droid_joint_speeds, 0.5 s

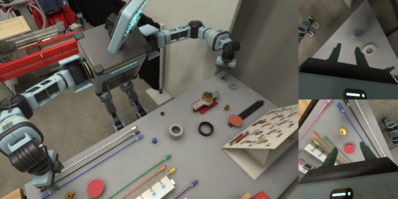R joints 148 62 -105 74 -80 103 -53, 536 -503 182, 0 0 -100, -90 44 0, 70. L joints 128 84 -92 92 91 -95 -47, 444 563 64, 0 0 -100, 83 56 -1, 44. Torso joints 357. Base. Camera 921 -314 884, -54 34 -77, 57 82 -4

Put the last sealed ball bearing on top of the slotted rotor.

[0.00, 0.00, 0.00, 0.00, 0.00, 0.00, 0.00, 0.37, -0.10, 0.02, -0.01, -0.23, -0.02, 0.11, -0.25, 0.60, 0.000, 0.000, 0.000, 0.000]
